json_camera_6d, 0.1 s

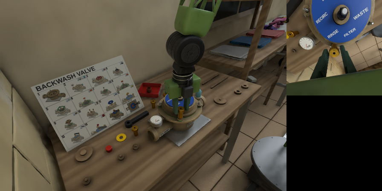R 143 60 574, 10 81 57, 95 -25 18, 34. Base. Camera 529, -11 -81 -57
{"arm": {"position": [0.143, 0.060, 0.574], "rotation": [-0.288, -0.527, 0.800, 0.952, -0.249, 0.179], "gripper": 0.034}, "base": [0.000, 0.000, 0.000]}

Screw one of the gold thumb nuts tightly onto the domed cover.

{"arm": {"position": [0.143, 0.060, 0.574], "rotation": [-0.603, -0.406, 0.687, 0.791, -0.417, 0.448], "gripper": 0.034}, "base": [0.000, 0.000, 0.000]}
